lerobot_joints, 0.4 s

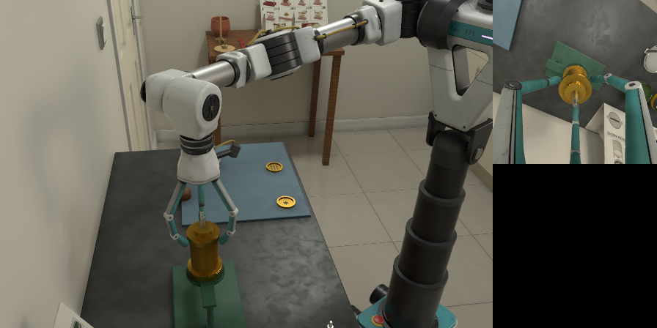R joints 80 15 -64 40 -115 97 143, 717 -108 202, 0 0 -100, 52 86 0, 68, tips 0 -39 198, 37 21 199, -34 22 199. Torso joints 494. Base. Camera 1084 532 831, -51 -68 -53, -80 60 0
{"j1.pos": 79.5, "j2.pos": 14.5, "j3.pos": -63.7, "j4.pos": 39.9, "j5.pos": -114.8, "j6.pos": 96.7, "j7.pos": 142.8, "grip.pos": 39, "thumb_x.pos": 0.0, "thumb_y.pos": -39.2, "thumb_z.pos": 197.7, "index_x.pos": 36.8, "index_y.pos": 21.4, "index_z.pos": 198.6, "middle_x.pos": -33.9, "middle_y.pos": 21.6, "middle_z.pos": 198.5, "t1.pos": 493.6, "forward.pos": 0.0, "left.pos": 0.0, "turn_left.pos": 0.0}

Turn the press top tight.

{"j1.pos": 80.9, "j2.pos": 14.4, "j3.pos": -67.3, "j4.pos": 38.6, "j5.pos": -111.3, "j6.pos": 95.3, "j7.pos": 81.2, "grip.pos": 40, "thumb_x.pos": 0.0, "thumb_y.pos": -40.4, "thumb_z.pos": 197.7, "index_x.pos": 36.5, "index_y.pos": 21.6, "index_z.pos": 198.7, "middle_x.pos": -35.5, "middle_y.pos": 21.5, "middle_z.pos": 198.5, "t1.pos": 493.6, "forward.pos": 0.1, "left.pos": -0.3, "turn_left.pos": 0.0}
